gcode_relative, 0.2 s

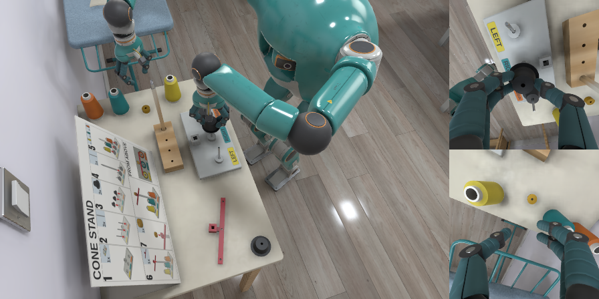R 541 -236 131, 0 1 -100, 99 12 0, 41, tips 0 -30 145, 12 29 146, -12 29 146. L 451 43 113, -2 1 -100, 78 -62 -2, 30, tips 0 24 145, 12 -24 146, -12 -23 146. Base. Camera 784 523 964, -31 -38 -87, -79 61 2

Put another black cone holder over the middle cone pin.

T1 G91 G1 X0.0 Y0.0 Z0.0 A0.0 B0.0 C0.0 S41.1
T2 G91 G1 X-0.1 Y0.0 Z-18.8 A0.0 B0.0 C0.0 S14.8
